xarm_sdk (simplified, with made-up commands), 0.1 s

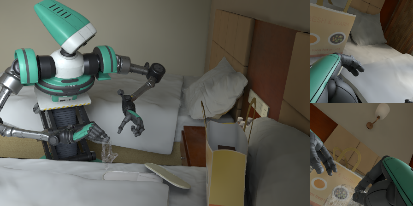R 558 41 203, 51 74 -43, 28 33 90, 0, tips 15 37 126, 17 50 125, 7 45 63, -10 43 56, -22 42 51. L 545 151 207, 54 -68 -49, -83 -55 -14, 71, tips 15 -4 124, 24 -90 125, 6 -90 125, -10 -40 66, -21 -39 60. Camera 1709 -420 819, -81 49 -34, 50 86 5
right.set_servo_cartesian([558.0, 41.1, 203.0, 115.6, -2.5, 144.3])
right.set_gripper_position(0)
right.move_thumb(15.0, 36.9, 125.6)
right.move_index(17.3, 50.1, 125.2)
right.move_middle(6.6, 44.8, 62.8)
right.move_ring(-10.1, 42.6, 55.6)
right.move_little(-21.9, 41.9, 51.1)
left.set_servo_cartesian([544.9, 150.9, 207.5, -164.0, -59.1, -70.3])
left.set_gripper_position(628)
left.move_thumb(15.2, -3.8, 124.2)
left.move_index(23.7, -89.9, 125.1)
left.move_middle(6.4, -89.6, 125.3)
left.move_ring(-9.7, -40.3, 66.3)
left.move_little(-21.1, -39.2, 59.8)

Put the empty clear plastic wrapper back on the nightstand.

right.set_servo_cartesian([581.2, 49.5, 208.6, 115.6, -2.5, 142.3])
right.move_thumb(16.7, 57.5, 118.2)
right.move_index(19.9, 32.9, 118.0)
right.move_middle(6.6, 44.3, 63.1)
right.move_ring(-10.6, 42.2, 55.8)
right.move_little(-21.3, 41.1, 51.4)
left.set_servo_cartesian([544.9, 150.7, 207.6, -164.0, -59.1, -70.4])
left.set_gripper_position(626)
left.move_thumb(15.3, -4.4, 124.2)
left.move_index(23.7, -90.0, 125.1)
left.move_middle(6.3, -89.2, 125.3)
left.move_ring(-9.7, -40.4, 66.0)
left.move_little(-21.4, -39.7, 59.2)
